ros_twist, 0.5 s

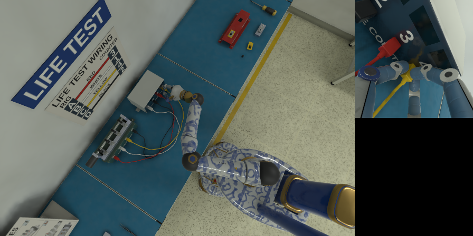R 713 -214 51, 86 -8 -50, 17 -89 43, 8, tips 0 -17 146, 2 2 138, -14 9 146. Base. Camera 439 149 1139, 11 -21 -97, -89 -46 0

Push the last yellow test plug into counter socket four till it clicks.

twist: {linear: {x: -0.025, y: 0.001, z: 0.015}, angular: {x: 0.00, y: 0.00, z: 0.00}}
gripper: {position: 0.034}
thumb: {thumb_x: 0.000, thumb_y: -0.016, thumb_z: 0.002}
index: {index_x: 0.035, index_y: 0.020, index_z: 0.014}
middle: {middle_x: -0.018, middle_y: 0.011, middle_z: 0.001}
cmd_vel: {linear: {x: 0.000, y: 0.000}, angular: {z: 0.000}}
